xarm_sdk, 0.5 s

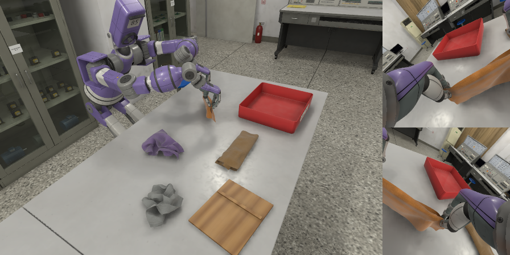R 722 -37 915, 3 3 -100, 76 64 4, 0, tips 16 34 124, 21 50 125, 4 49 126, -13 47 121. L 585 124 915, 3 3 -100, -76 -64 -4, 0, tips 15 -39 125, 22 -50 126, 5 -49 125, -13 -47 121. Base. Camera 1211 -986 1543, -44 68 -59, 85 52 -4
right.set_servo_cartesian([722.1, -37.1, 915.2, 177.8, -0.2, 130.2])
right.set_gripper_position(2)
right.move_thumb(16.5, 34.2, 124.3)
right.move_index(20.6, 49.8, 125.4)
right.move_middle(3.8, 49.1, 125.5)
right.move_ring(-12.5, 46.6, 121.2)
left.set_servo_cartesian([585.0, 123.9, 914.8, -177.5, -0.1, -49.9])
left.set_gripper_position(0)
left.move_thumb(14.8, -38.5, 124.6)
left.move_index(21.6, -50.2, 125.5)
left.move_middle(5.0, -49.4, 125.3)
left.move_ring(-12.8, -47.2, 121.2)
base.move(0.0, 0.0, 0.0)

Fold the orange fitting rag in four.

right.set_servo_cartesian([735.0, -25.3, 917.6, 177.1, 0.2, 134.9])
right.set_gripper_position(3)
right.move_thumb(18.1, 59.4, 114.2)
right.move_index(19.0, 32.5, 117.5)
right.move_middle(4.7, 40.9, 121.2)
right.move_ring(-12.5, 47.3, 121.5)
left.set_servo_cartesian([583.4, 126.5, 917.8, -177.0, -0.2, -45.4])
left.move_thumb(17.8, -65.2, 113.0)
left.move_index(19.1, -33.0, 117.2)
left.move_middle(5.0, -42.3, 121.8)
left.move_ring(-12.8, -47.4, 121.6)
